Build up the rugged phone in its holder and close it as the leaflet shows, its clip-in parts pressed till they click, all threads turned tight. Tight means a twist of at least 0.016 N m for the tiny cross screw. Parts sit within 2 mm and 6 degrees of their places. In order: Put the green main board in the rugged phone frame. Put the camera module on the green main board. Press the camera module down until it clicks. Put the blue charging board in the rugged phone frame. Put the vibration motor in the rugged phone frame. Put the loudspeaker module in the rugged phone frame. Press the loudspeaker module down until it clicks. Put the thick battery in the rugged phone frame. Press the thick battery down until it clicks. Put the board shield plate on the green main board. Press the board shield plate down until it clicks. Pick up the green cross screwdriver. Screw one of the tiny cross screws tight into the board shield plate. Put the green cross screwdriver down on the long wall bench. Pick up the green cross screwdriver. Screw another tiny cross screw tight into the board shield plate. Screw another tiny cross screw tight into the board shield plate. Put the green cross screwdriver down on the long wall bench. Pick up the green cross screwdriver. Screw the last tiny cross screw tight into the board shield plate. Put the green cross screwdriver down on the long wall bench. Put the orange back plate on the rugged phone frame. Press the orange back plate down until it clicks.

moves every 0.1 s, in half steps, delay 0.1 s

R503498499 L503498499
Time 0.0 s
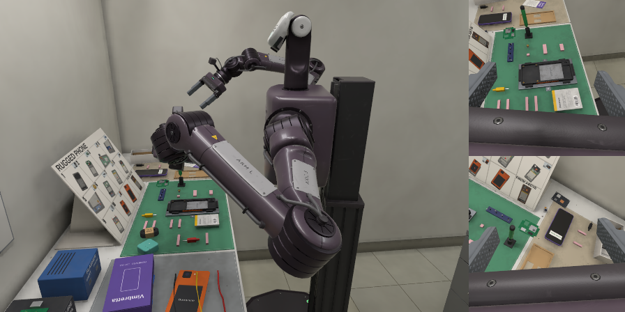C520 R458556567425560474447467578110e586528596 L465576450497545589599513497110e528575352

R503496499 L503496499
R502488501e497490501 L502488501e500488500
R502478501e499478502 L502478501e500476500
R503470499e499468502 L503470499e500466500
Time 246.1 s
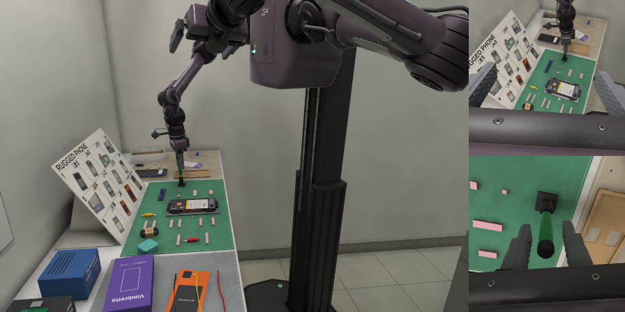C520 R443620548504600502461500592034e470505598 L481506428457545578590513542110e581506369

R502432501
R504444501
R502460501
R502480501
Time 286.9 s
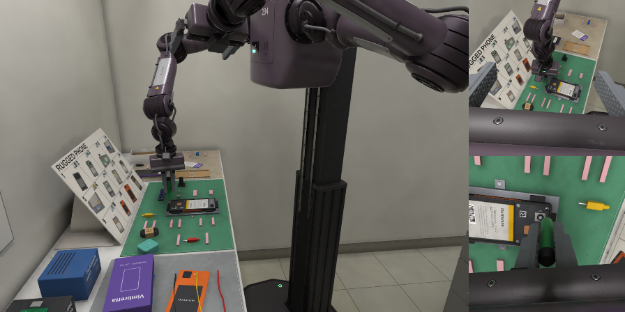C520 R444621487500600500401500488014e445506546 L481506428457545578590513542110e581506369

R501502503500606500500
R501502503498606499500
R501502503498606499500
R501502503498606499500
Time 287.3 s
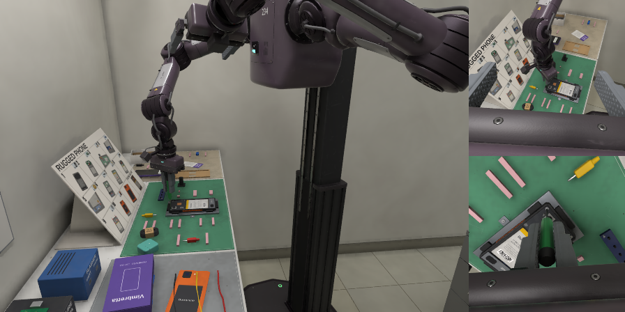C520 R443621487500600500423500564014e447512551 L481506428457545578590513542110e581506369

R501502503498606499500
R501502503498606499500e512524509
R499502504499606497500
R499502504499606497500
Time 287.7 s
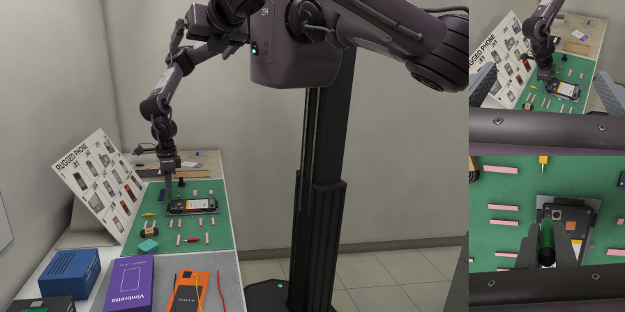C520 R443621488500600500493500600014e450518554 L481506428457545578590513542110e581506369

R501502503500606500500
R501502503500606500500
R501502503500606500500
R501502503500606500500
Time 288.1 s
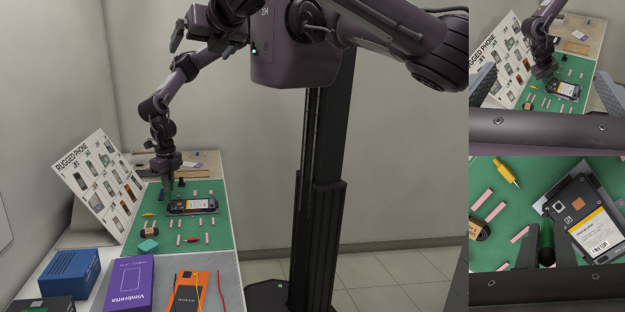C520 R443621488500600500567500574014e454524556 L481506428457545578590513542110e581506369

R500502504498606499500
R502502505497606501500e514520507
R503502503499608502500
R501502503500608500500
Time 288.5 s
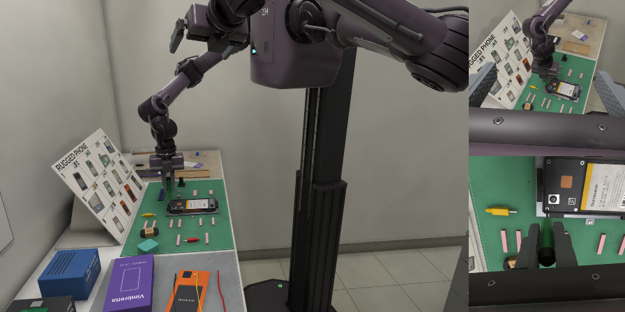C520 R443621488500600500600500502014e457529557 L481506428457545578590513542110e581506369

R502502505498606499500
R502502505498606499500
R503502503500606500500
R501502503501606498500
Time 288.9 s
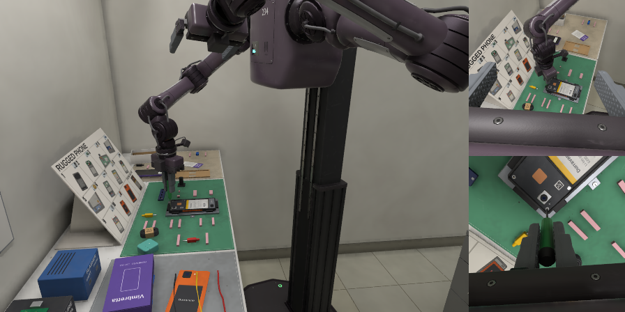C520 R444621488500600500570500429014e462534558 L481506428457545578590513542110e581506369

R501500503500598500500e512516496
R501494503500560500500
R501486503500514500500e490488498
R499486502500462500500e477472498
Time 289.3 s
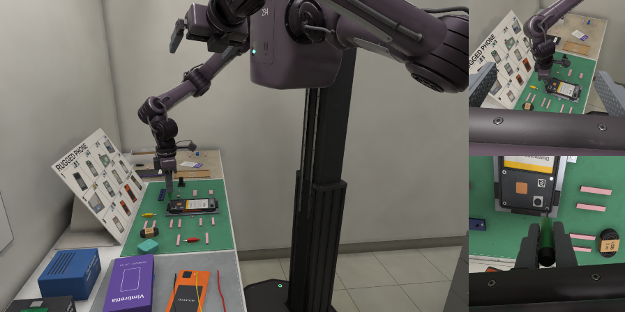C520 R444621488500600500531500405014e464536558 L481506428457545578590513542110e581506369

R499494502500418500500e475472497
R501498503500402500500
R501496503500400500500
R499496502500400500500
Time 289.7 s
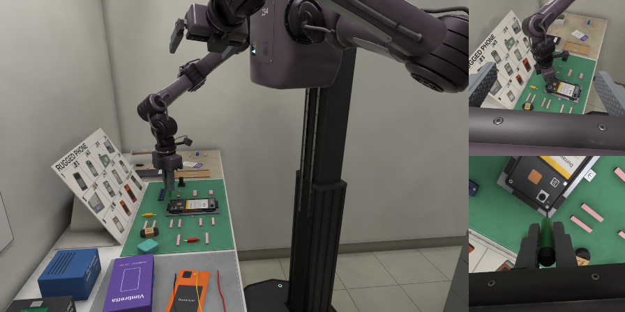C520 R443619488500600500585500448014e458530558 L481506428457545578590513542110e581506369

R499498502500400500500
R499498502500400500500
R500496500500400500500
R499496502498398499500e481472493
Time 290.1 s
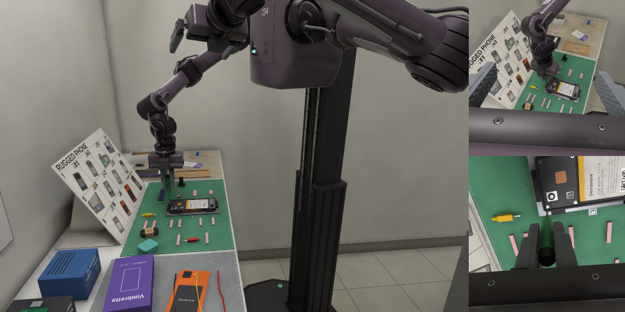C520 R443619488500600500597500522014e455526557 L481506428457545578590513542110e581506369

R501496503497398501500
R501496503499400502500
R502498501500400500500
R503498499500400500500
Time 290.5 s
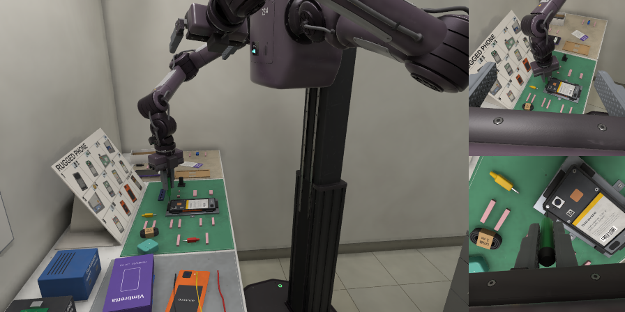C520 R443619488500600500553500585014e452520555 L481506428457545578590513542110e581506369

R502498501499400502500
R502496501500398500500
R502496501500400500500
R501496503500400500500
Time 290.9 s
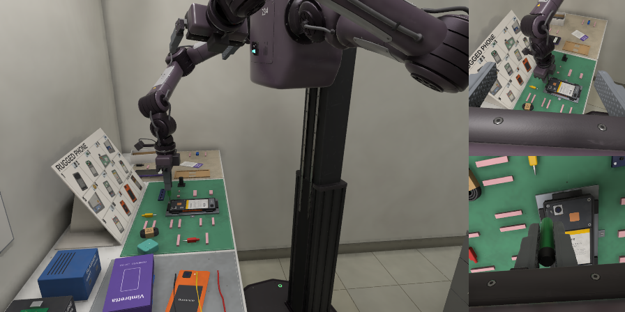C520 R443618487500600500478500598014e449515553 L481506428457545578590513542110e581506369

R501498503498400499500
R501498503498400499500
R504496501499398502500
R505496504499398502500
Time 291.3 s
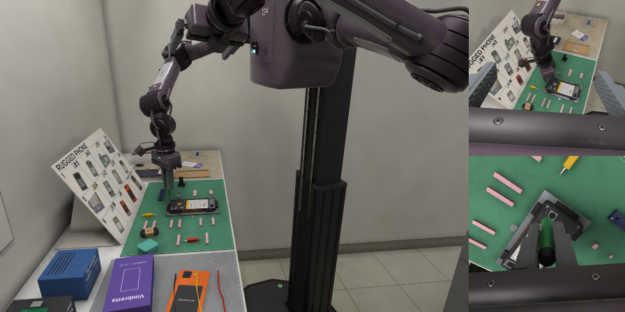C520 R443618487500600500416500554014e446510551 L481506428457545578590513542110e581506369

R503498503500400500500
R501498503500400500500
R501498503500404500500
R501500503500428500500
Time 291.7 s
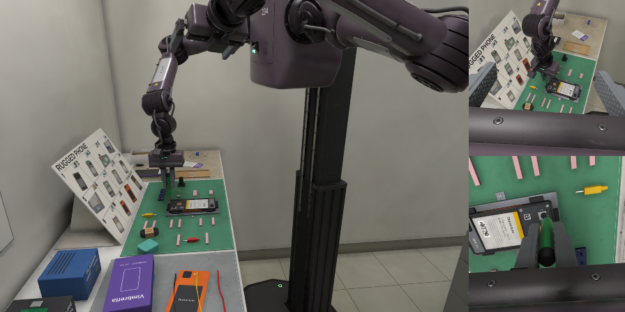C520 R444618487500600500402500480014e444504548 L481506428457545578590513542110e581506369

R503504503500454500500
R501504503500478500500
hold
hold
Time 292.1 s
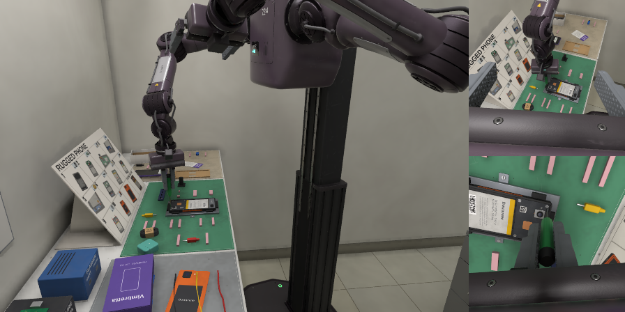C520 R444618487500600500408500460014e444503546 L481506428457545578590513542110e581506369

hold
R501502503500494500500
R502506501500490500500
R502508501
R501508503
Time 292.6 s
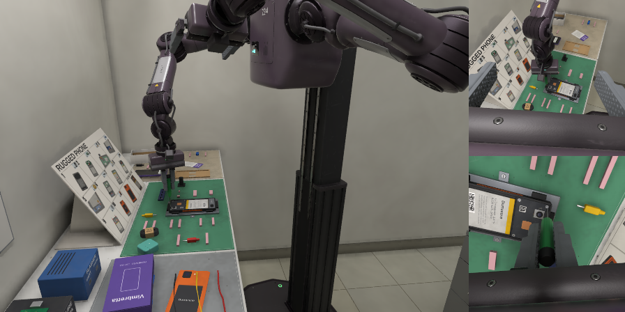C520 R444619487500600500410500456014e444504545 L481506428457545578590513542110e581506369

R501506503
R501504503
R501504503
R503504503499508502500
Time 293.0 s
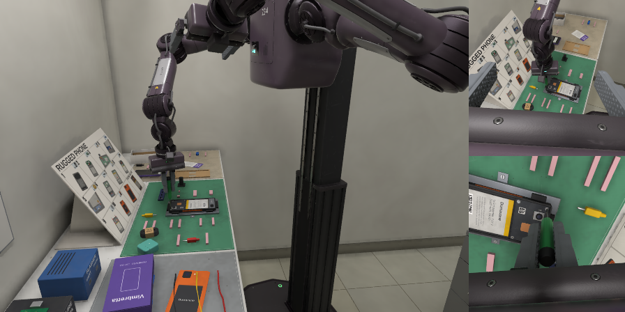C520 R444621487500600500410500456014e444504545 L481506428457545578590513542110e581506369

R502504505497544501500
R501504503498584499500
R499502502499602497500
R500502500500606500500
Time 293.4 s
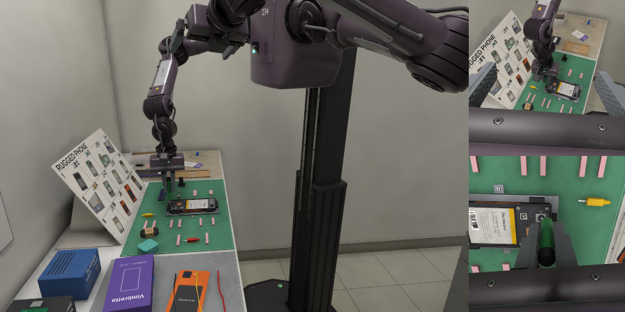C520 R444621487500600500400500498014e446509548 L481506428457545578590513542110e581506369

R499502502500606500500e510526512
R500502504498606499500
R500502504498606499500
R501502503500606500500
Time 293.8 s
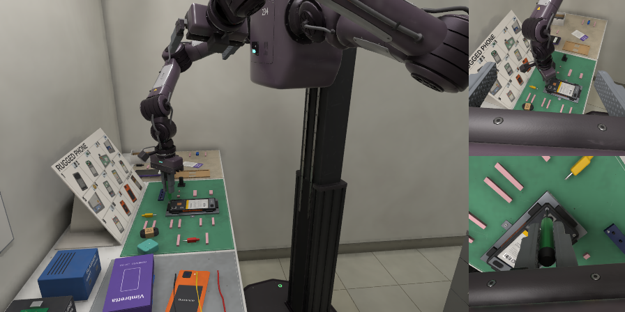C520 R443621487500600500430500571014e448515552 L481506428457545578590513542110e581506369

R501502503500606500500
R501502503498606499500
R501502503498606499500
R501502503498606499500
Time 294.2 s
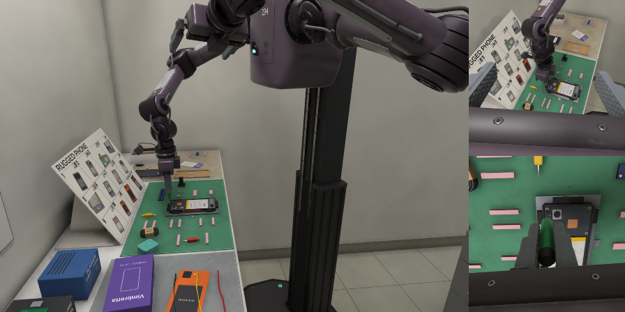C520 R443621488500600500504500600014e452521555 L481506428457545578590513542110e581506369

R501502503498606499500e512520507
R501502503498604499500
R501502503498606499500
R501502503498606499500
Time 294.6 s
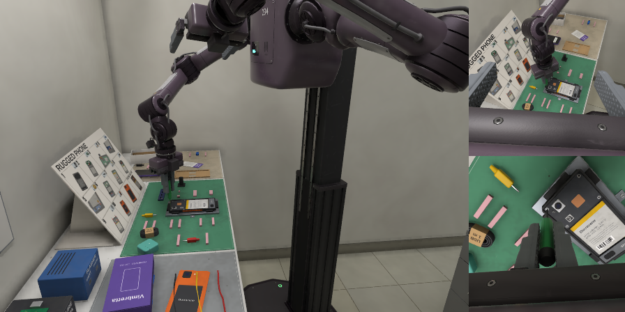C520 R443621488500600500574500567014e455526556 L481506428457545578590513542110e581506369

R501502503500606500500
R501502503500606500500
R500502504498606499500
R503502503497606501500
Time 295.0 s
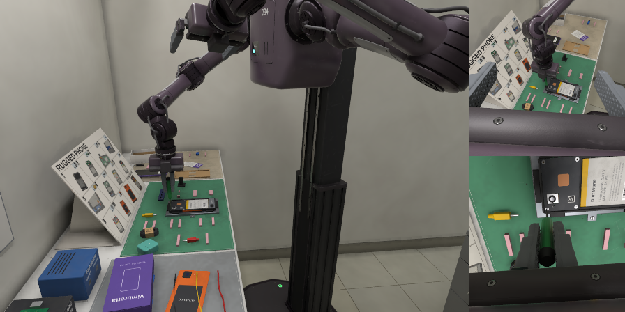C520 R443621488500600500600500502014e458530557 L481506428457545578590513542110e581506369

R503502503499606502500
R501502503500606500500e515518495
R499502502499606497500
R502500501500598500500
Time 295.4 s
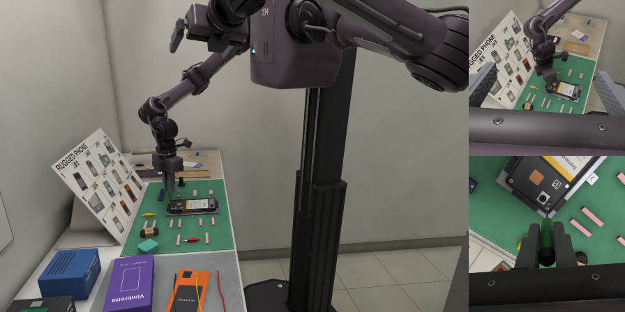C520 R444621488500600500570500429014e462535558 L481506428457545578590513542110e581506369

R501494503499560502500e505506498
R499486502500514500500e487486500
R499486502500460500500e467462498
R502492501500418500500e463458497
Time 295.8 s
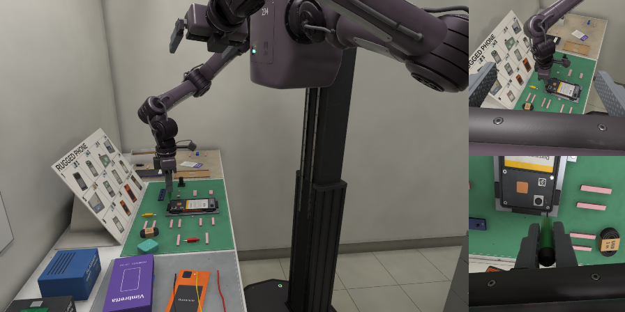C520 R443620488500600500537500407014e461533558 L481506428457545578590513542110e581506369

R499496502500402500500e474470497
R499498504500400500500
R499498504500400500500
R501496503500400500500
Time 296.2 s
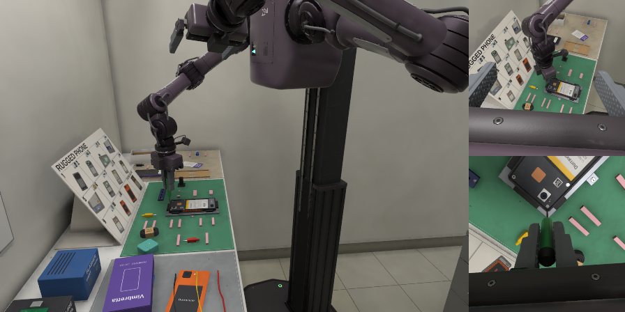C520 R443619488500600500590500456014e456528558 L481506428457545578590513542110e581506369

R501496503500400500500
R500496500500400500500
R500498500499400502500e483472489
R502498501499398502500
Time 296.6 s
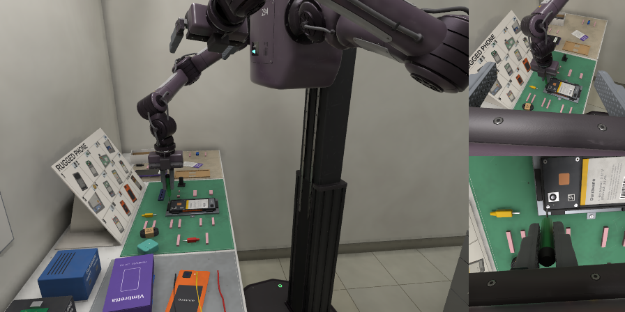C520 R443619488500600500597500523014e454524557 L481506428457545578590513542110e581506369

R500496500500398500500
R501498503500400500500
R501498503500400500500
R502496501500400500500
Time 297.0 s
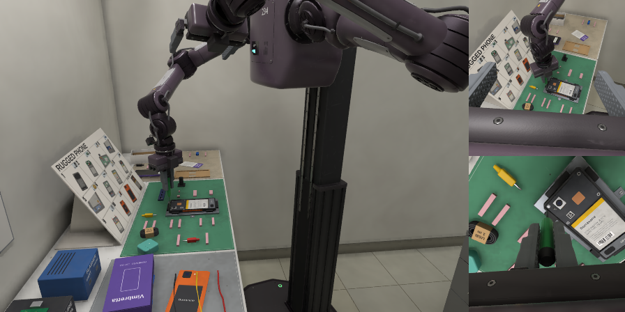C520 R443619487500600500553500585014e451519555 L481506428457545578590513542110e581506369

R502496501500400500500
R502498501500398500500
R502498501498398499500
R503496503497400501500
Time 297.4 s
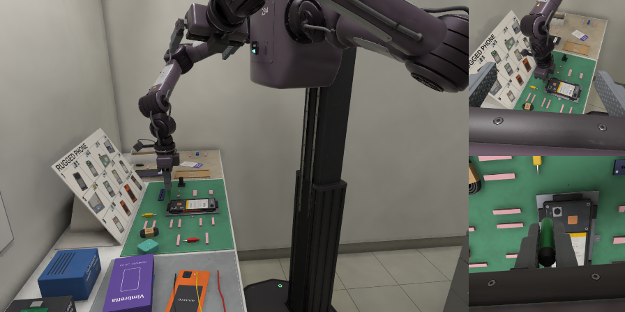C520 R443618487500600500468500595014e447512552 L481506428457545578590513542110e581506369

R503496503499400502500
R501496503500400500500
R504496501500400500500
R504498501500400500500
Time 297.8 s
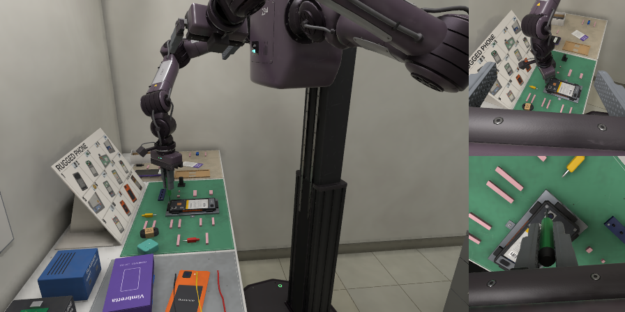C520 R443618487500600500411500545014e445507549 L481506428457545578590513542110e581506369

R503498503500400500500
R501498503500404500500
R503502503499426502500
R503504503500454500500
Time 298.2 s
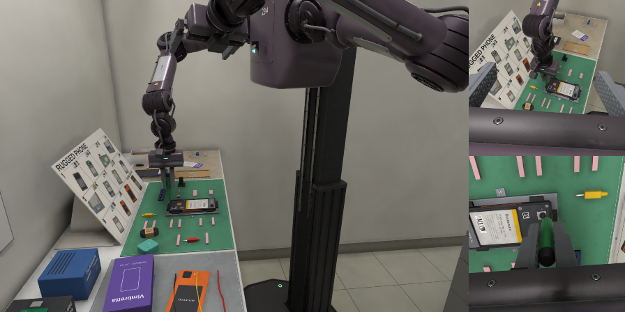C520 R444618487500600500403500474014e444502546 L481506428457545578590513542110e581506369

R501502503500478500500
hold
hold
R501504503500490500500
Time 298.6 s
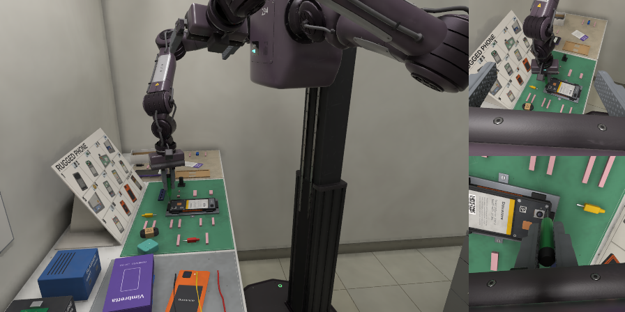C520 R444618487500600500408500460014e444501545 L481506428457545578590513542110e581506369

R503508503500482500500
R501508503498488499500
R500506504
R503506503500500500500
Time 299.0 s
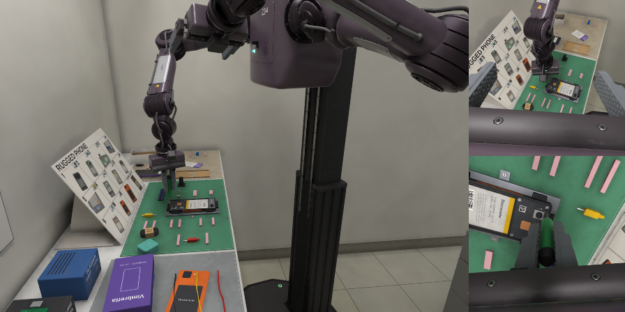C520 R444620487500600500412500452014e444501544 L481506428457545578590513542110e581506369

R501506503
R501504503
R501502503500506500500
R501502503500544500500
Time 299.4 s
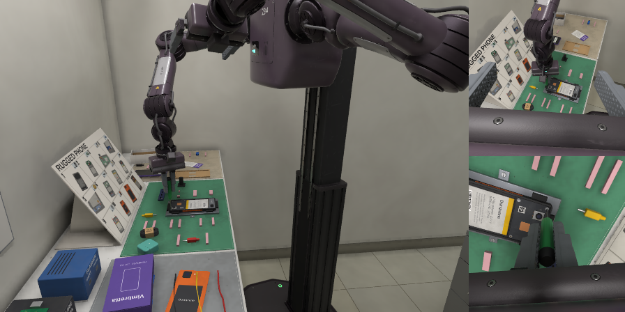C520 R444621487500600500412500453014e444502544 L481506428457545578590513542110e581506369

R501502503500586500500
R501502503500604500500
R501502503498608499500
R501502503498608499500e509528516
